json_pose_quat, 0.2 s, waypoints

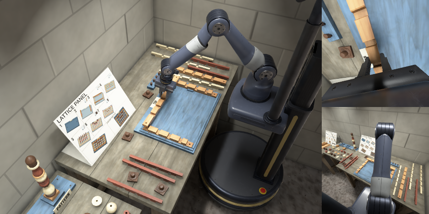R 526 192 72, 9 -1 -100, -100 0 -9, 29. Base. Camera 35 1237 1227, 30 -61 -73, -90 -43 -1
{"arm": {"position": [0.526, 0.192, 0.072], "rotation": [0.030, -0.707, 0.705, -0.036], "gripper": 0.029}, "base": [0.000, 0.000, 0.000]}

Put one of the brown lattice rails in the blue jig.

{"arm": {"position": [0.527, 0.192, 0.065], "rotation": [0.014, -0.708, 0.706, -0.015], "gripper": 0.000}}
